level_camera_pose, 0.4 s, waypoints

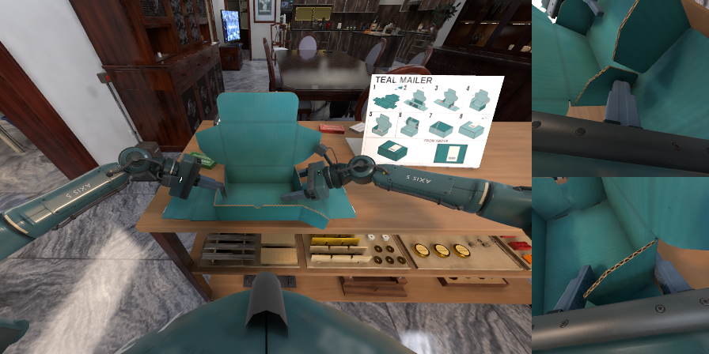R 65 386 387, -85 48 20, 21 -3 98, 75. L -136 369 370, 81 56 17, -48 81 -35, 0. Base. Head 0 42. Camera 1224, 0 67 75, 100 0 0
R516597347415548520521497598075 L466592343581556517452581465000 B500500500 E500500

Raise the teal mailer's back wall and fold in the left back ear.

R517600346416551520520495598075 L474592345580555524456581460001
